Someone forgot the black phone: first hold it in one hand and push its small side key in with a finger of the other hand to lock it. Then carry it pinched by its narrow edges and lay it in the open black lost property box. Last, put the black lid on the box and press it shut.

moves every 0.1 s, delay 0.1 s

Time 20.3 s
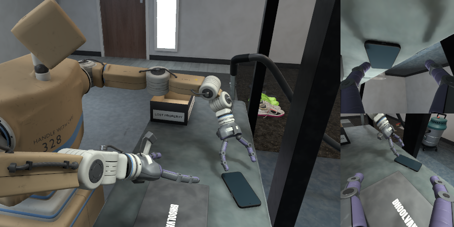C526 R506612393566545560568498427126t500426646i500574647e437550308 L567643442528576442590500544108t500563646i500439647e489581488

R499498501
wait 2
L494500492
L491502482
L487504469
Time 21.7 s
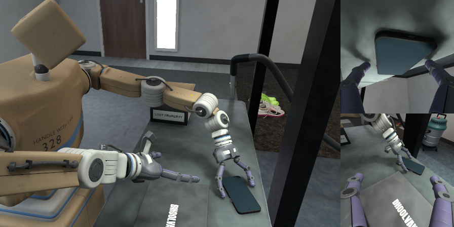C526 R506611393566545560568498427126t500426646i500574647e437550308 L561653419529576442590500544108t500563646i500439647e486587474

hold
hold
Lt500492500i500506500
hold
hold
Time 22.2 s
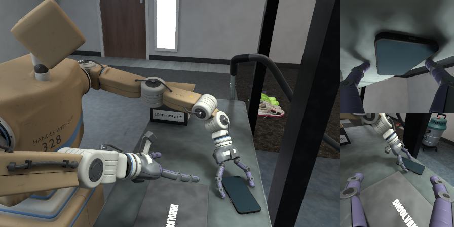C526 R506611393566545560568498427126t500426646i500574647e437550308 L561653419529576442590500544107t500562645i500438646e486588474

Lt500495501i500508501
L497502502500500500500
hold
Lt500502500i500508501
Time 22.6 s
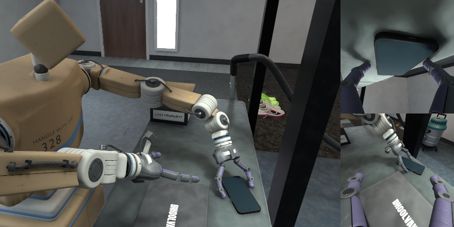C526 R506611393566545560568498427126t500426646i500574647e437550308 L561653419529576442590500544102t500558646i500440646e486588474

Li500508501
hold
L497502502i500508501
Li500508501
Li500508501
Lt500494501i500511502
Lt500483502i500527501
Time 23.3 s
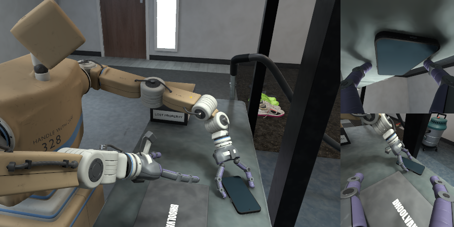C526 R506611393566545560568498427126t500426646i500574647e437550308 L561653419529576441590500544101t500560645i500442645e486588474

Lt500471500i500542497
Lt500470498i500545493
Lt500472496i500538491
Lt500472495i500539490
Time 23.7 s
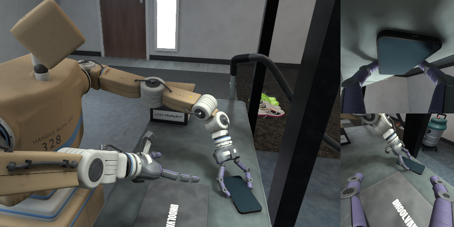C526 R506611393566545560568498427126t500426646i500574647e437550308 L561652419529576441590500544076t500549647i500456647e486588474

Lt500471495i500540489
Li500540490
hold
Lt500479498i500531494
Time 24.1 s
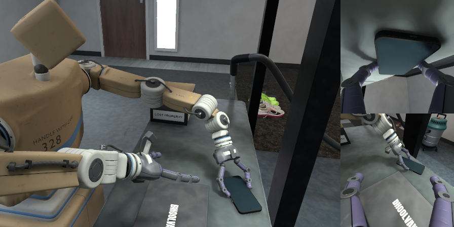C526 R506611393566545560568498427126t500426646i500574647e437550308 L561653419529576441590500544075t500548646i500456646e486588474

Lt500493500i500511500
Lt500501500i500499500
Lt500503500i500497500
Lt500504500i500495500
Lt500504500i500492500
Li500490500
Li500489500
Li500488500
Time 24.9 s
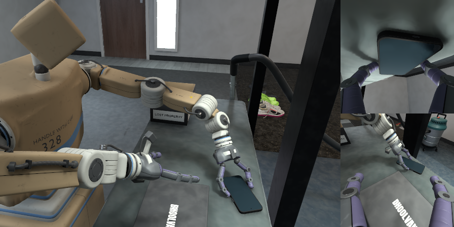C526 R506611393566545560568498427126t500426646i500574647e437550308 L561653419529576441590500544083t500554646i500455646e486588474

Li500488500
Lt500499500i500489500
Li500490500
hold
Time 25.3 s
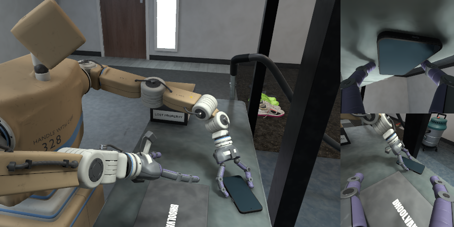C526 R506611393566545560568498427126t500426646i500574647e437550308 L561653419529576441590500544090t500554646i500448646e486588474

L496505501
L496507501
L495507501t500498500i500496500
Lt500495501i500505501
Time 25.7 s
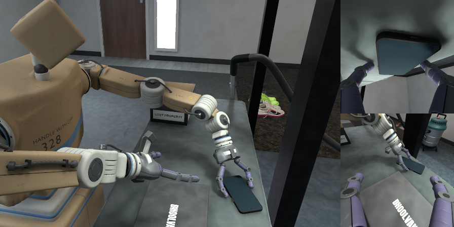C526 R506611393566545560568498427126t500426646i500574647e437550308 L562653419529575441590500544091t500554646i500446646e486588474

Lt500491501i500512501
Lt500488500i500516500
Lt500485500i500521500
L496505501t500477498i500534497
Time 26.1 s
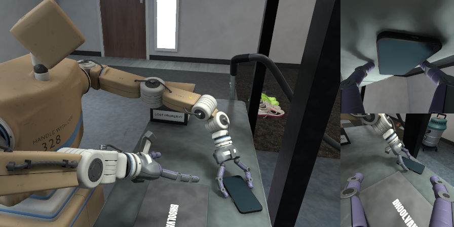C526 R506611393566545560568498427126t500426646i500574647e437550308 L561653419529575441590500544086t500551646i500448646e486588474

L496503502t500472497i500541494e501501504
L496503502i500538493
Lt500472495i500541491
Lt500471494i500542490
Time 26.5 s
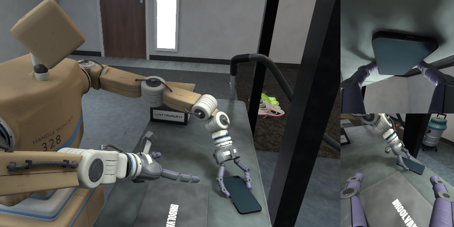C526 R506611393566545560568498427126t500426646i500574647e437550308 L561653419529576441590500544075t500546646i500454646e486588475

Lt500470494
hold
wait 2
R501499504 L496500502
R503500508e508505504 L496496502
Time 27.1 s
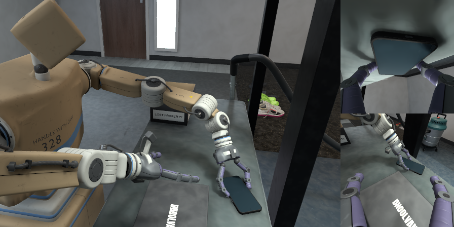C526 R506611393566545560568498427126t500426646i500574647e437550308 L561653419528576441590500544075t500545646i500454646e486588476

R505501515e513509506 L497485502
R507500519e517511510 L497473503
R508500522e520511514 L492465506499499501500
R509501523 L485464511498497503500
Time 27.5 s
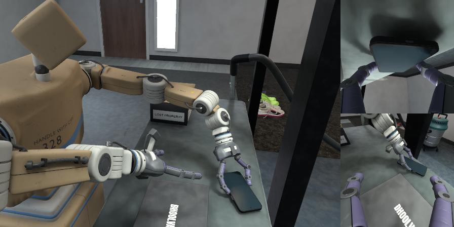C526 R509612399566545560568498427126t500426646i500574647e441552311 L561648419529576442590500544074t500545646i500454646e487584478

R509502524 L476469520496495505500
R510502524 L469476529494493507500e501513566
R510502523 L464483534492492508500
R510502523 L462486536492491509500
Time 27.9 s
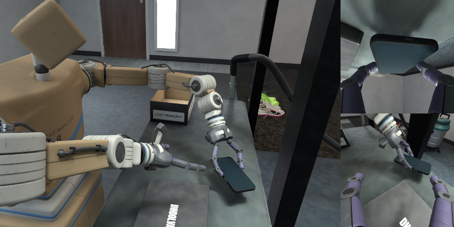C526 R513613408566545560568498427126t500426646i500574647e449554319 L553635426529575440586508551074t500545646i500454646e490582502

R509502523 L461488535492491510500
R509501522 L461489535491491510500
R509501522 L461490536491490510500
R508501519 L462490534492491510500
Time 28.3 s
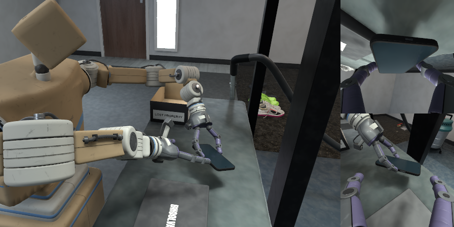C526 R518614418566545560568498427126t500426646i500574647e455555329 L537630441529571436576524561074t500545646i500454646e483590527

R506501514 L463491532492492510500
R503500509 L465492529493492510500
R501500505 L473493522494494508500
L482495513496496505500
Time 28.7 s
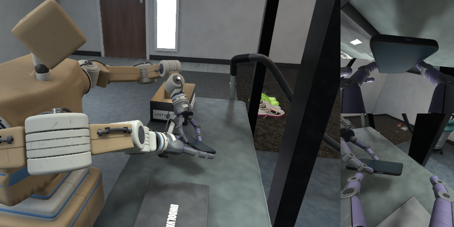C526 R521615425566545560568498427126t500426646i500574647e458556335 L522626455530567432563540567074t500545646i500454646e471592545

L490497507
L496498502499500502500
R499498499
hold
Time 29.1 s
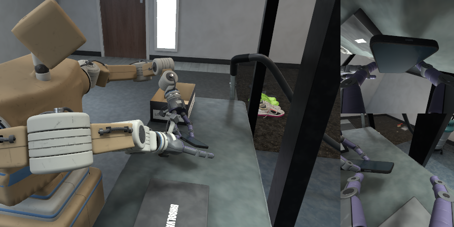C526 R521615426566545560568498427126t500426646i500574647e459556335 L518625459530566431558545568074t500545646i500454646e467592550

hold
hold
R499499498 L498498499
R499499497 L498497499
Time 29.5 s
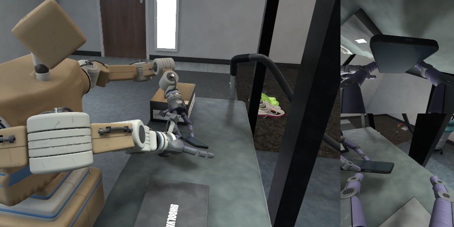C526 R521615426566545560568498427126t500426646i500574647e458556335 L518625459529566431558545567074t500545646i500454646e467592550

hold
L499497499
hold
hold
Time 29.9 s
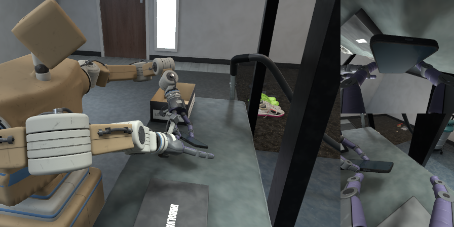C526 R521615425566545560568498427126t500426646i500574647e458556335 L517625459529566431558545567074t500545646i500454646e467592550

R502501503
R505504507
R508507509
R509507508
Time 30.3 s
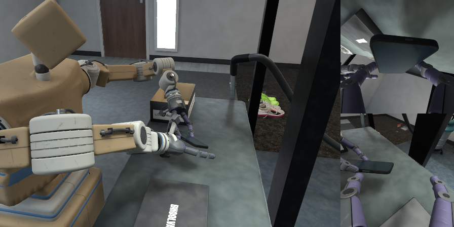C526 R522616426566545560568498427126t500426646i500574647e459557337 L517625459529566431558545567074t500545646i500454646e467592550

R508506507e505506511
R506504505
R505502504
R503500502
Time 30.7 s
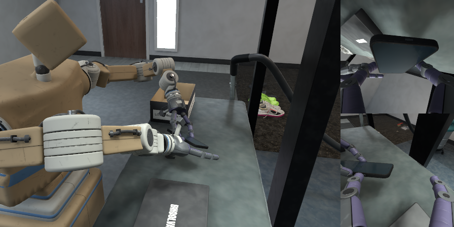C526 R526620430566545560568498427126t500425646i500574647e461559341 L517625459529566431558545567074t500545646i500454646e467592550

R501500501
R500499500
R496497498
R492494494t500502501
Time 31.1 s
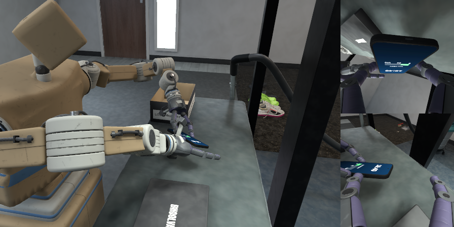C526 R527620430566545561568498427126t500425646i500574647e462560341 L518625459529566431558545568074t500545646i500454646e467592550

R487491491
R484489489
R485490489t500499500
R489493492
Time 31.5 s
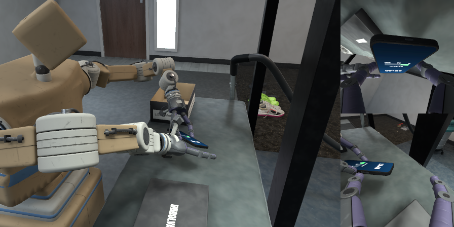C526 R522617427566545560568498427126t500426646i500574647e460557337 L517625459529566431558545567074t500545646i500454646e467592550

R494495496
hold
hold
hold
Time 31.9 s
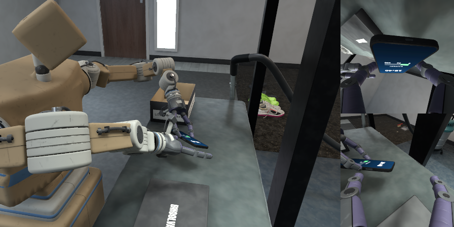C526 R519615425566545560568498427126t500425646i500574647e458555335 L517625459529566431558545567074t500545646i500454646e467592550

R499497500e501501500 L499496499e500499498
R499492500e501501497 L498491499e500496498
R499484499e499499495 L498484500500500499500e500492497
R498479499e498496495 L499478500e500488496
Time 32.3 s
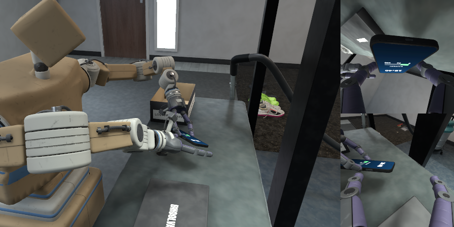C526 R520613425566545560568498427126t500425646i500574647e458555335 L517623459529566431558545567074t500545646i500454646e467591549

R498474500e497491496 L499473500e501483494
R499472499e497488497 L499472499e501481494
R499477499e498488499 L499477499e500482495
R499477499500500499500e498487500 L500475499e499480496
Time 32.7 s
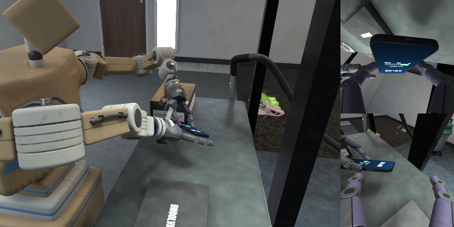C526 R519603425566545560568498427126t500425646i500574647e457551333 L517612459529566431559545567074t500545646i500454646e467584548

R499477500e498486500 L499475500e499479496
R499475500e497485500 L498475500e499479496
R499476499e497485500 L499477500e499480497
R499479499e498487500 L499479499e499482497
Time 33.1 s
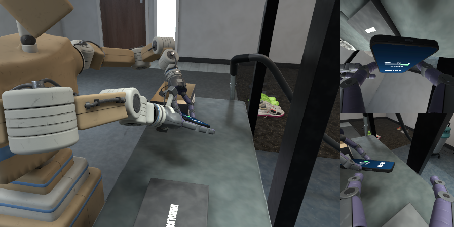C526 R519593425567544560568497427126t500425646i500574647e455544332 L517602459529566431559545567074t500545646i500454646e466575547

R499479499e498486500 L499478499e499481496
R499478499e498486501 L499477499e499481496
R499476499e498485501 L499475500e499479496
R499478499500500501500e498486501 L498477500e499480496
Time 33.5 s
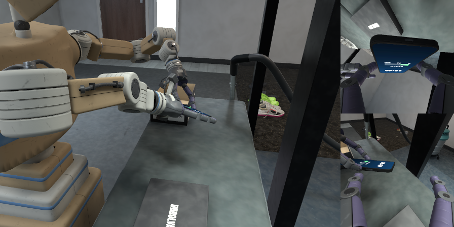C526 R520584425567544560568497427126t500425646i500574647e454537332 L517593459529566430559545567074t500545646i500454646e465567546

R499479500e498487501 L499478499e499480496
R499483499e499489501 L499482499e499482496
R499488499e499495500 L498488499e499488497
Re500502500 L499495500e500497497
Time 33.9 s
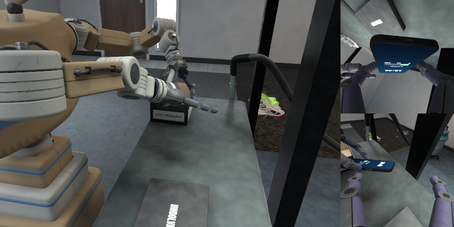C526 R520577425566545560568498427126t500425646i500574647e453531332 L517586459529566431559545567074t500545646i500454646e464558545

L499498500
L499497500500500500500
hold
hold
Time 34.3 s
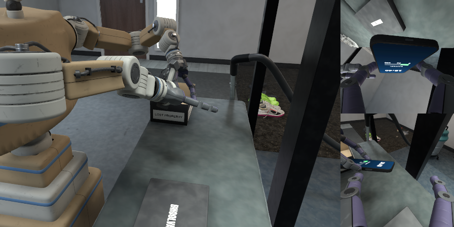C526 R520576425566545560568498427126t500425646i500574647e453531332 L517586459529566431559545567074t500545646i500454646e464558544

R499501497500502501500 L498499507501497500500
R501506494500503502500 L498501516502493501500
R502511489499505503500 L497504528503488502500
R503515485499508504500 L496507537504485502500
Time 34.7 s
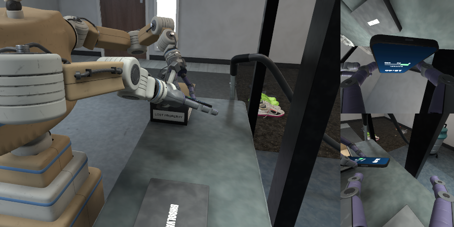C526 R520579423567546558566499424126t500425646i500574647e453531332 L517587464533568434553544572074t500545646i500454646e462557547

R504518483499509505500 L496507543505483501500
R505520482499509506500 L496508545506482502500
R506520481498510506500 L496508544506482502500
R505520482498510506500 L497508543506481502500
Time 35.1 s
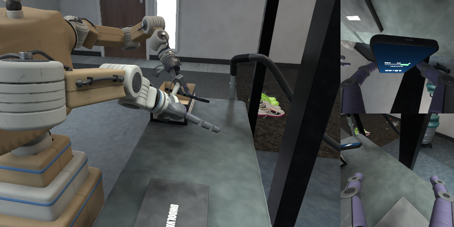C526 R523587416570553548555502417126t500425646i500574647e453534331 L516591483546573450531540586074t500545646i500454646e453555556

R505520482498510505500 L497508544506481502500
R506520481499510505500 L496509545506481502500
R506520482499510506500 L496509545506481502500
R505519482498510506500 L497509544505482502500
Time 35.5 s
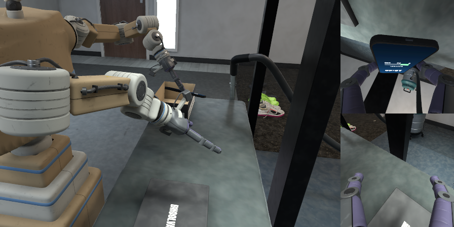C526 R526597408572560536542505409126t500425646i500574647e454537333 L515596503555578471504533594074t500545646i500454646e444551562

R505519482498510505500 L497508544505482502500
R505520482499509505500 L496508544506482502500
R506521481499509506500 L497508544506481502500
R506520481498510506500 L497509544506481502500
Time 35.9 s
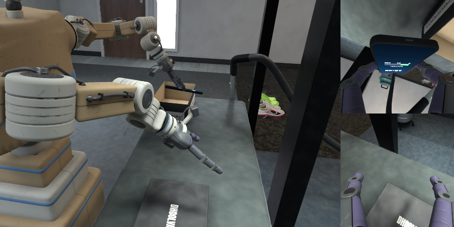C526 R529606400570566525529506404126t500425646i500574647e455540335 L514600523558581492478525594074t500545646i500454646e438547566

R505519483498510506500 L496509544506482502500
R505519482498510505500 L496508544506482502500
R506520482499510505500 L497508544506481502500
R506521482499510506500 L497508544506481502500
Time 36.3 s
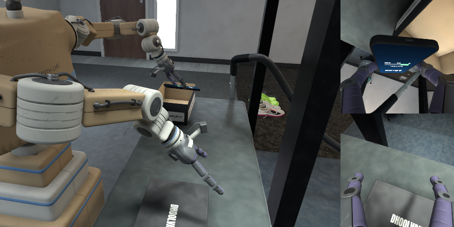C526 R531616392567573513514505401126t500425646i500574647e456543338 L513605542554583514452517586074t500545646i500454646e436546567

R506520482498509506500 L497509544506481502500
R505520482498510506500 L497509545506481502500
R505519482499510505500 L497509543506482502500e509505495
R506519482499509505500 L497508543506482502500e510504495
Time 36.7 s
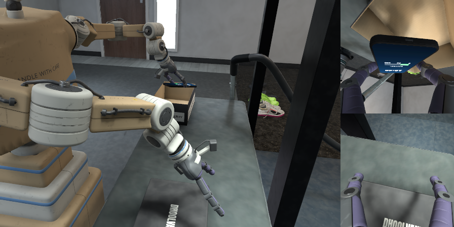C526 R534625385562579502499503400126t500425646i500574647e457548344 L512610562544583534430508571074t500545646i500454646e437548566

R506519482498509505500 L498508543506481501500e512506494
R505518484498509505500 L498508540506482501500
R503512488499507504500 L498505531505487501500
R501507492500504502500 L498502521504491501500
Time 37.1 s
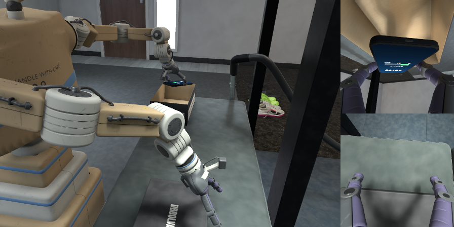C526 R537634378555583493486501401126t500425646i500574647e458553351 L511615581531580551414501550074t500545646i500454646e440549565

R499502495500502500500 L498499509
R499500498 L499498501
hold
hold
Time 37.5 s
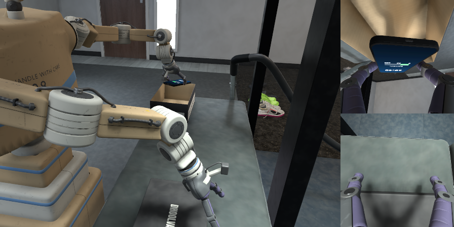C526 R538636376554584491483501401126t500425646i500574647e458554353 L511615585527579555411499546074t500545646i500454646e442551563

L500507499
L500517499500499499500
L499531500
L499541500
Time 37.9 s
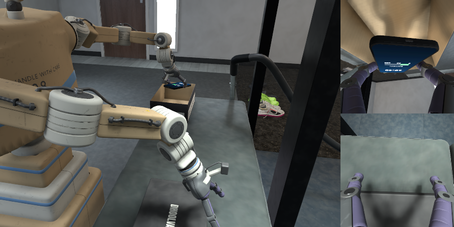C526 R538636376554584491483500401126t500425646i500574647e458554353 L511621585527579555411500545074t500545646i500454646e442552563

L499546499
L499545498
L499537498
L498529499
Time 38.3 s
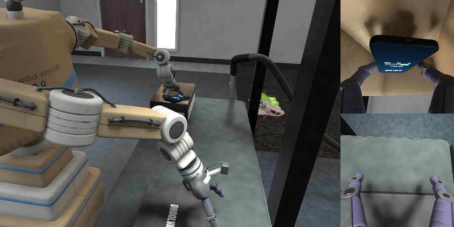C526 R538636376554584491484500401126t500425646i500574647e458554353 L511641585527579555411499545074t500545646i500454646e443559561

L498521499
L498515499
L499508499
L499504499
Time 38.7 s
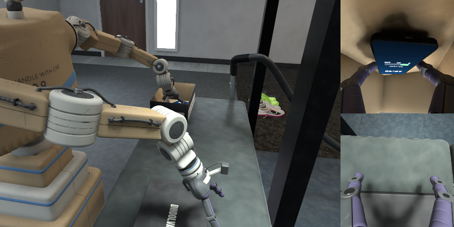C526 R538636376554584491484500401126t500425646i500574647e458554353 L511650585527579555411500545074t500545646i500454646e444565559

L499501499
L499499499
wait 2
Lt500485499i500522498
Lt500499500i500500501
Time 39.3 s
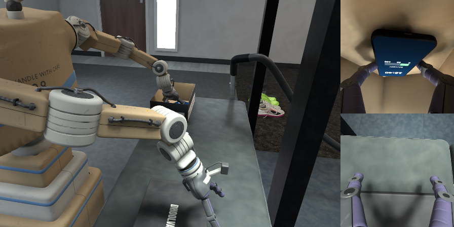C526 R538636376554584491484500401126t500425646i500574647e458554353 L511652585528579555411500545075t500545646i500454646e444565558

Lt500502500i500498500
Lt500504500i500496500
Lt500510500i500491500
Lt500513500i500487500
Lt500509500i500486499
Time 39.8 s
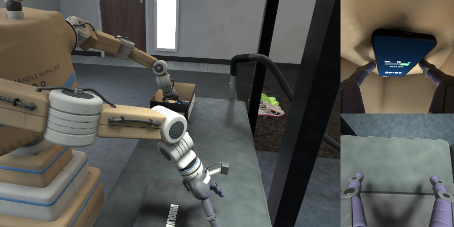C526 R538636376554584491484500401126t500425646i500574647e458554353 L511652585528579555411500545089t500553646i500448647e444565558

Lt500503500i500490499
Li500496499
Li500503500
Li500505501
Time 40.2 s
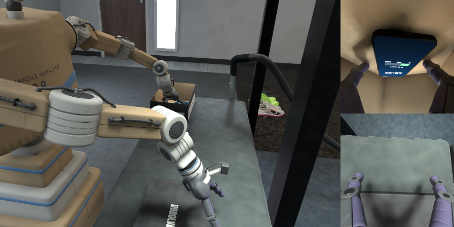C526 R538636376554584491484500401126t500425646i500574647e458554353 L511652585527579555411500545106t500559646i500437646e444565558

hold
hold
hold
Li500502500
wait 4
L499491500
